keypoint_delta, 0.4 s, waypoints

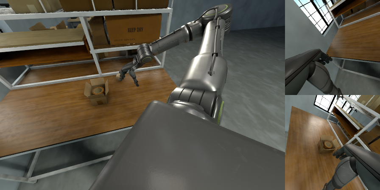R -93 464 585, 0 100 0, -86 0 50, 114, tips 18 -13 147, 25 124 148, 5 125 149, -15 125 145, -33 123 122. L -716 476 27, 0 100 0, 86 0 -50, 114, tips 18 13 147, 25 -124 148, 5 -124 149, -15 -125 145, -33 -123 122. Camera 794, 0 72 70, 100 0 0

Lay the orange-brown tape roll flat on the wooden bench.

R500500500496499502504499498i497500500m500477498r500488501l500497501 L500500499
